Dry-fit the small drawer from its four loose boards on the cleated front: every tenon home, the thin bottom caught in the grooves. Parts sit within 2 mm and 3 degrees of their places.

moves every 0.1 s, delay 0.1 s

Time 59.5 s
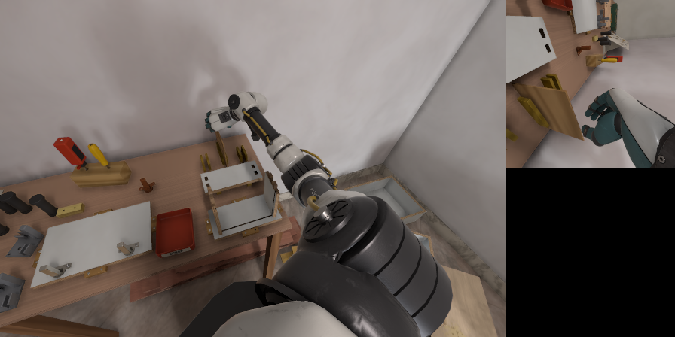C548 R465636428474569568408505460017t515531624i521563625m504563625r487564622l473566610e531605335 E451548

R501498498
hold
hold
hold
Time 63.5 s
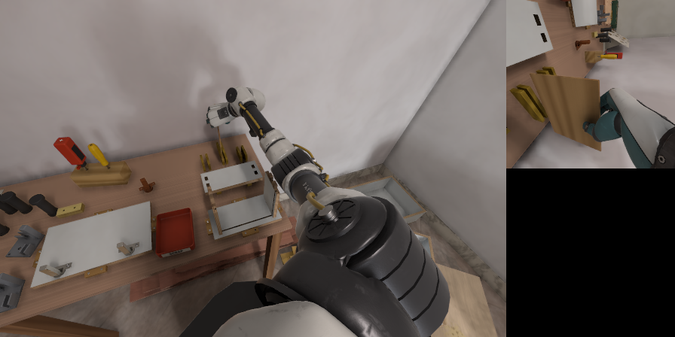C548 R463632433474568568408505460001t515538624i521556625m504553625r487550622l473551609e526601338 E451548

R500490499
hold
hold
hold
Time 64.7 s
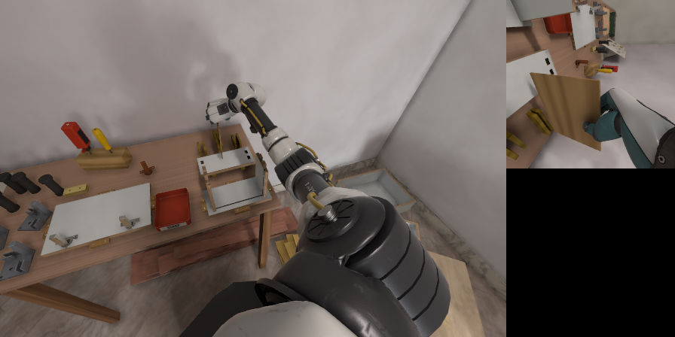C548 R463629434474568569408505460001t515538624i521556625m504553625r487550622l473551609e525601340 E451548

B482510500
hold
hold
hold
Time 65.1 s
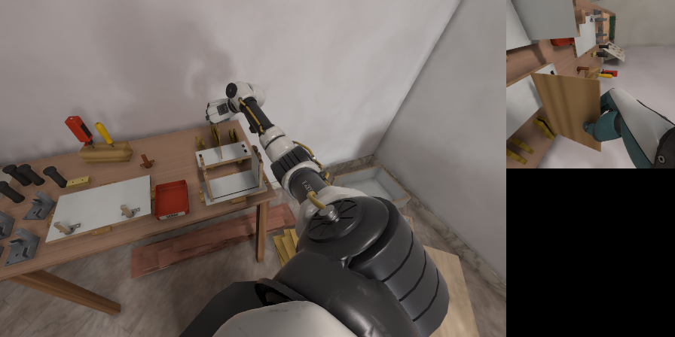C548 R463630435474568568408505460001t515538624i521556625m504553625r487550622l473551609e524601340 E451548

hold
hold
hold
hold
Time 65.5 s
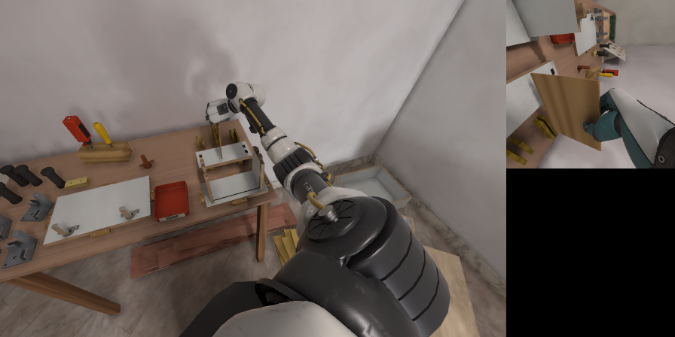C548 R463631433474568568408505460001t515538624i521556625m504553625r487550622l473551609e526601338 E451548

hold
hold
hold
R501494496500502500500
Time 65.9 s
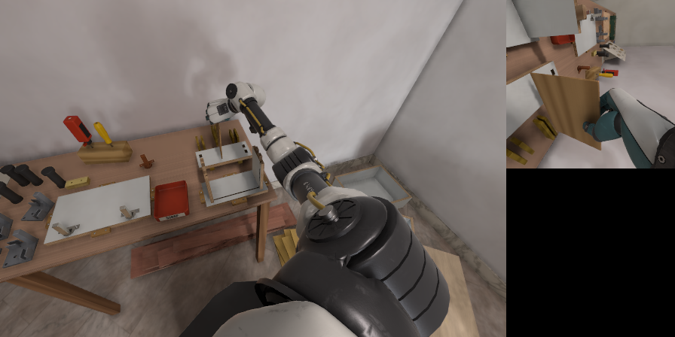C548 R463631433474568568408505460001t515538624i521556625m504553625r487550622l473551609e526601338 E451548

R502488491500504500500
R504479486500508500500
R505472481500512500500
R506465477499515500500
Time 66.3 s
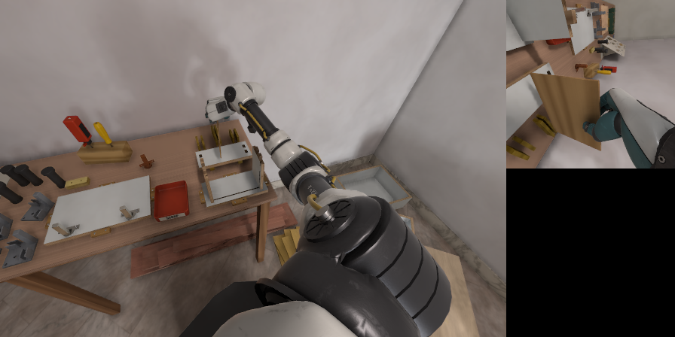C548 R464625430480568570405505468001t515538624i521556625m504553625r487550622l473551609e530603336 E451548

R507461474499517500500
R507459474499519500500
R507461474499519500500
R507466474499519500500
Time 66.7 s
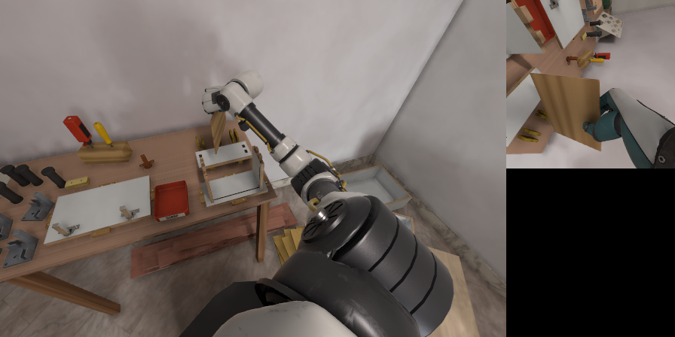C548 R468608418501569572400505496001t515538624i521556625m504553625r487550622l473551609e538607333 E451548

R507473474499518500500
R506482474498518500500
R506490475498519500500
R507495475499519500500
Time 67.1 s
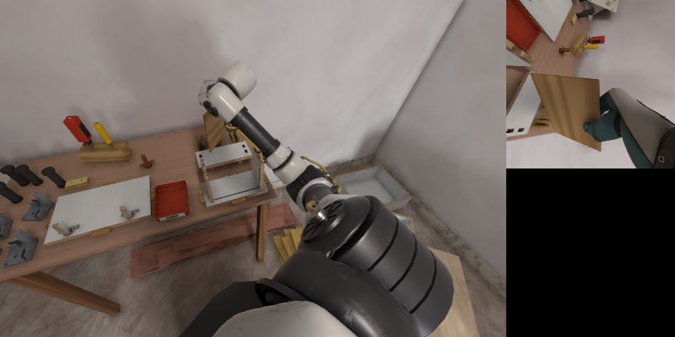C548 R472600409517571569402505519001t515538624i521556625m504553625r487550622l473551609e535609331 E451548

R507497475499518500500
R507498474499518499500
R507498474499519499500
R506499475498519499500
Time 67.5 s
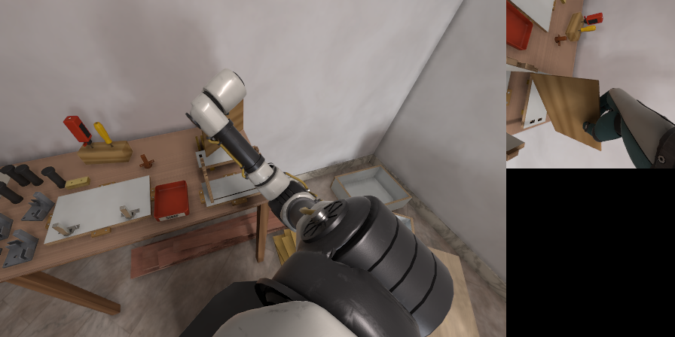C548 R477599397537572560413505548001t515538624i521556625m504553625r487550622l473551609e520618322 E451548

R506500475498519499500
R507500475498518500500
R507499475499518500500
R507498476499518499500
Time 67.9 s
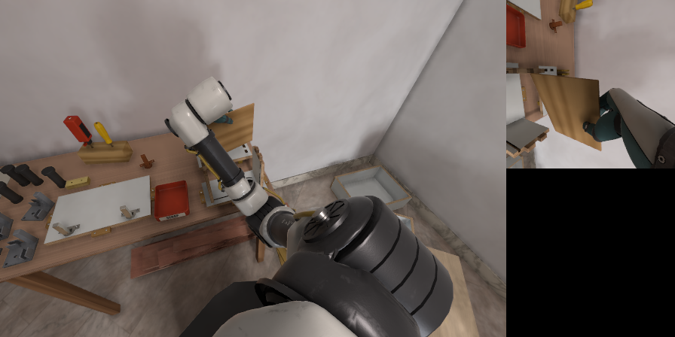C548 R481600387550573546429505570001t515538624i521556625m504553625r487550622l473551609e507622314 E451548

R506499477498517499500
R505500481498514499500
R504501485499511499500
R503504491500507499500
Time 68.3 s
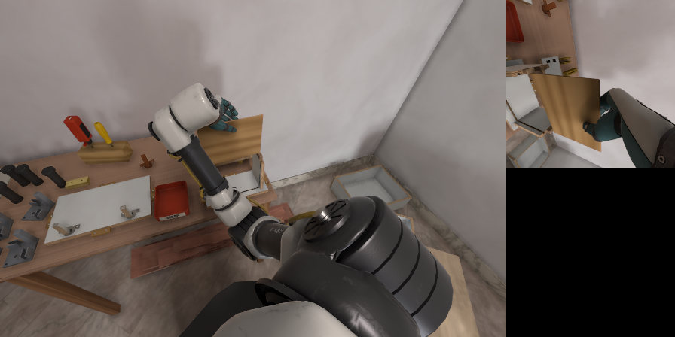C548 R484600379559573533445507583001t515538624i521556625m504553625r487550622l473551609e498623308 E451548

R502507495500503500500
R501510497500501500500
R500510498
R499508498
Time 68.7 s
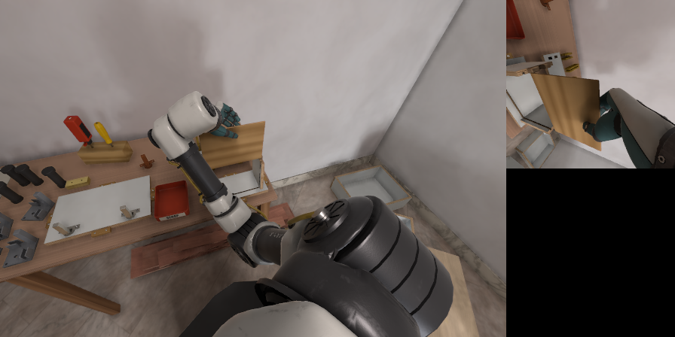C548 R484605378561573531448507585001t515538624i521556625m504553625r487550622l473551609e500625305 E451548

R499504499
hold
hold
hold
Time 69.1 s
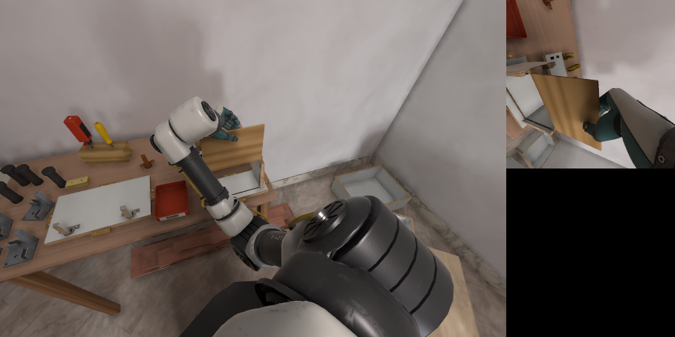C548 R484606378561573531447507585001t515538624i521556625m504553625r487550622l473551609e501626305 E451548

hold
hold
hold
hold
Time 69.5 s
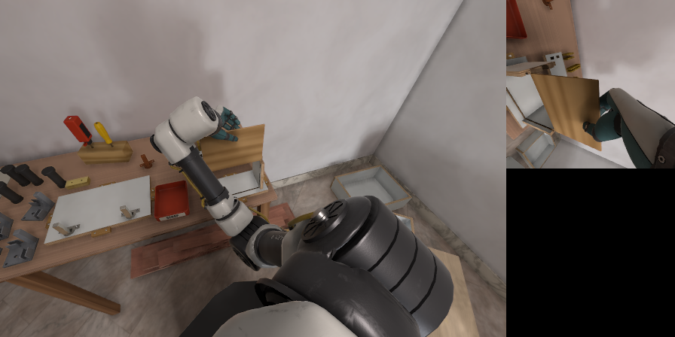C548 R484606378561573531447507585001t515538624i521556625m504553625r487550622l473551609e501626305 E451548

hold
hold
R499499498
R499500497500501500500
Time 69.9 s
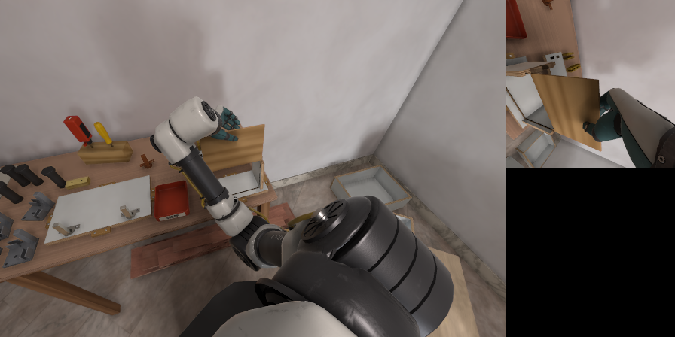C548 R484606378561573531447507585001t515538624i521556625m504553625r487550622l473551609e500626305 E451548

R499501497
R499501498500501500500m500498499r501498499
R500502498
R501502498
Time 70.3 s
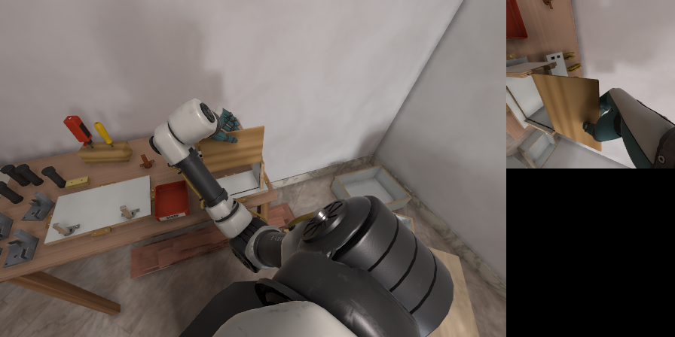C548 R484608378561573530449508585001t516538624i521556625m504553625r488549621l473551609e500626304 E451548

R501503499t499503499i500497499m500499499r500501500
R501503500
R501503499
R501502499
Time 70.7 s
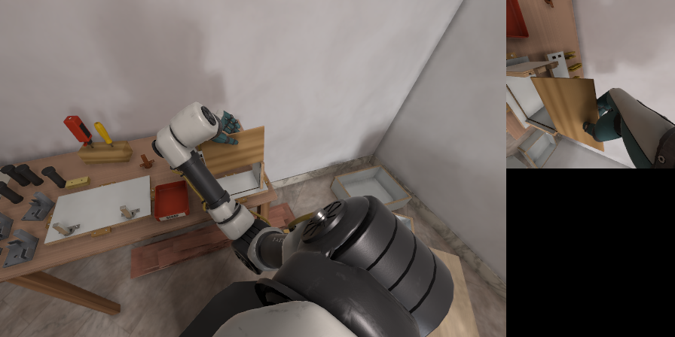C548 R484610378561573530449508585001t515538624i521556625m504553625r488550621l473551609e502627303 E451548

hold
hold
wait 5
R500497498
R500495498
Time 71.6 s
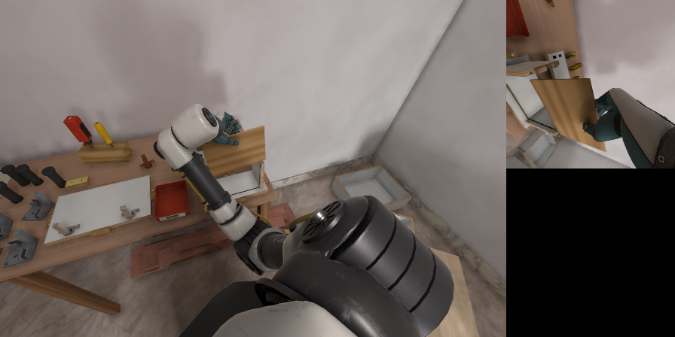C548 R484610378561573530449508585001t515538624i521556625m504553625r488550621l473551609e503627303 E451548

R500493498
R499492499
R499491499
R500490499
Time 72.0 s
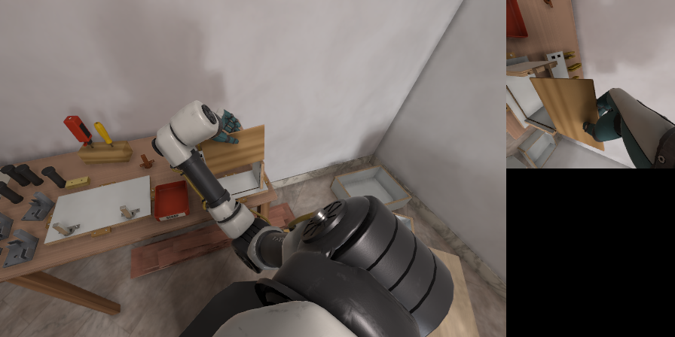C548 R484608378561573530449508585001t515538624i521555625m504553625r488550621l473551609e501626304 E451548

R500491498
R500494498m501500500
R500497498499500501500
R500498498499501502500
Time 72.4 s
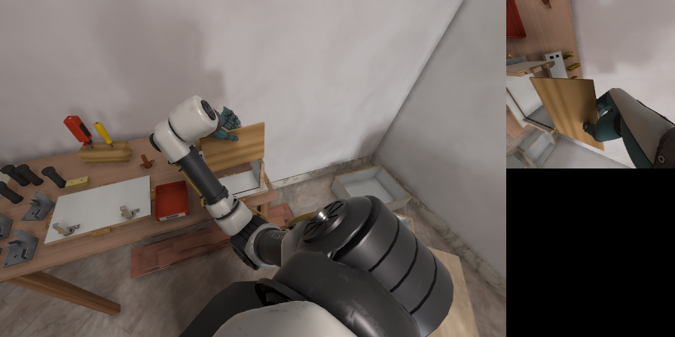C548 R484606378561573530448508585001t515538624i521555625m504553625r488550621l473551609e500625305 E451548

R499499498498501505500
R499499498497501507500
R499499498497501506500
R499499498498501505500
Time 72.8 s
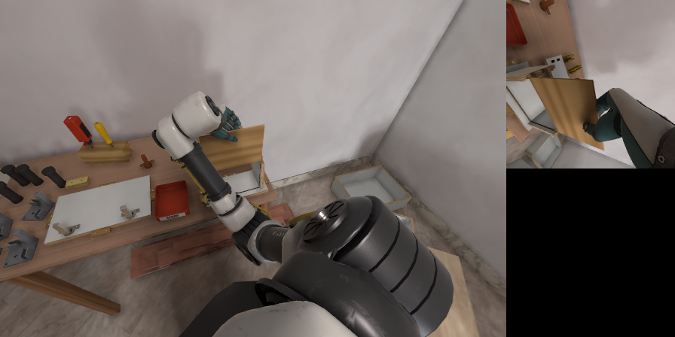C548 R484606377555579526449507586001t515538624i521555625m505553625r488550621l473551609e502625308 E451548

hold
hold
hold
hold
